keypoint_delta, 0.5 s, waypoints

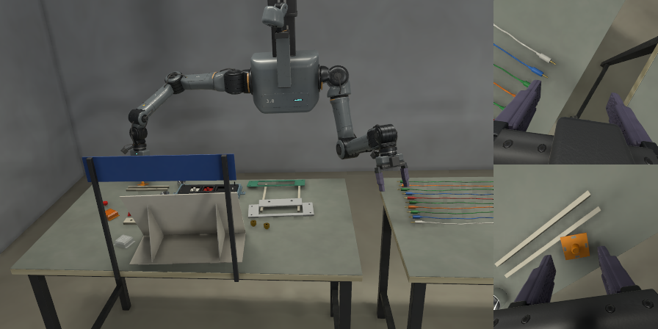R -600 894 1999, -4 98 -20, -84 7 53, 60. L 519 808 1524, 10 91 -41, -97 0 -23, 94. Base. Camera 958, -3 40 91, 100 7 0

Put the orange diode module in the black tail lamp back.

R496542494478500515534498479 L500500500
